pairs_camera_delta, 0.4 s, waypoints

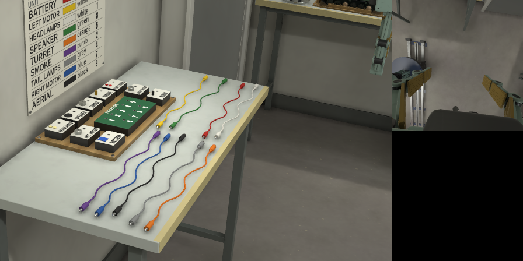R 533 -196 1898, -8 89 44, 34 -39 86, 163. Camera 1577, 8 -89 -44

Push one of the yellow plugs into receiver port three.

position x=-98 y=+3 z=-23 rotation rx=-1.6 ry=+8.9 rz=+2.2 grip=-69
